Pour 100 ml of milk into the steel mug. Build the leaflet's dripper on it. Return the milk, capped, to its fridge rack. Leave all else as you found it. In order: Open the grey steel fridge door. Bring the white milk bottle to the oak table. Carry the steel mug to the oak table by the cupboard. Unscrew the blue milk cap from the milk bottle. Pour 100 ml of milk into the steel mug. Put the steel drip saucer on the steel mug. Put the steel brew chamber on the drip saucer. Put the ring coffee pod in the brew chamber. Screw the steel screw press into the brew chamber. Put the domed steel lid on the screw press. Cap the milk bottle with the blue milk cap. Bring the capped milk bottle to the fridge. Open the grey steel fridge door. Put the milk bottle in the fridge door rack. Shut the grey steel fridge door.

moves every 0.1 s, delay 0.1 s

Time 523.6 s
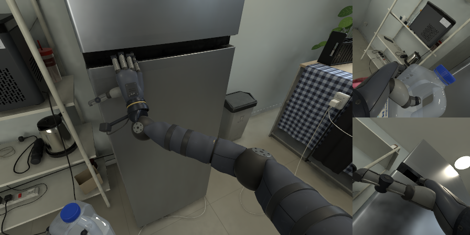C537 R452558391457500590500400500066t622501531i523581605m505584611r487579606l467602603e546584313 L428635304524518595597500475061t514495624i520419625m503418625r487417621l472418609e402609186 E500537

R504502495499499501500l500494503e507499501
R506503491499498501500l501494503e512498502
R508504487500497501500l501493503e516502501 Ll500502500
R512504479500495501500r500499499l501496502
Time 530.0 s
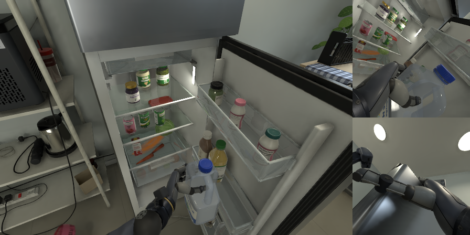C537 R583558329400500504500400500066t622501532i523580604m505584611r487579606l469600604e637562256 L524628339594520529530497405061t514494624i520418625m503418625r486417622l472418609e422632262 E500537

Rl500499500 L544498513e538499523
Rl499500500 L543497512e534493530
Rl497500500 L539497511e529490530
Rl497499501 L534498510e529492522
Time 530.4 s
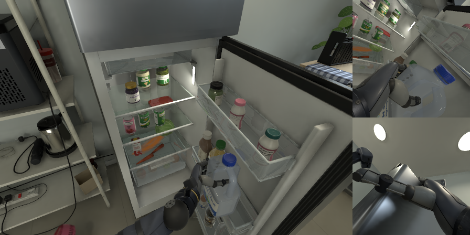C537 R583558329400500504500400499066t622501532i523580604m505584611r487579606l468601604e636562257 L543629345594520528529497404061t514494624i520418625m503418625r486417622l472418609e437631272 E500537

Rl498498501 L528498508t507451488r501507499l501503500
Rl500497501 L522497506
Rl502496502 L512497503
Rl504497502
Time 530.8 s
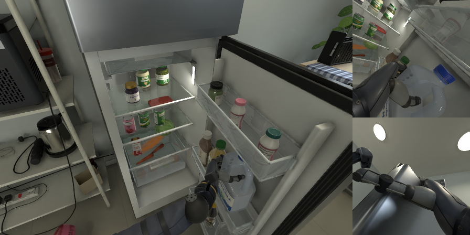C537 R583559329400500504500400500066t622501532i523580604m505584611r487580606l466600604e636562256 L554629348594520528529497404061t514494624i520418625m503418625r487417622l473418609e446629276 E500537

Rl505495502 L500497499
Rl505493503
hold
Rl502496502 L500498499498500500500
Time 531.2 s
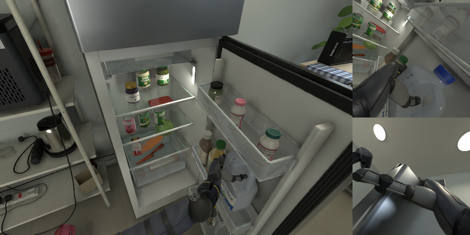C537 R583558329400500504500400499066t622501532i523580604m505584611r487579606l470599605e637562257 L554629349594520528529497404061t514494624i520418625m503418625r487417622l473418609e446629276 E500537

Rl500498501
Rl498499501 L501500501500500500500i500526495l500504501
Rl497500500 L502504503502500499500
Rl497499500 L502509503502500499500
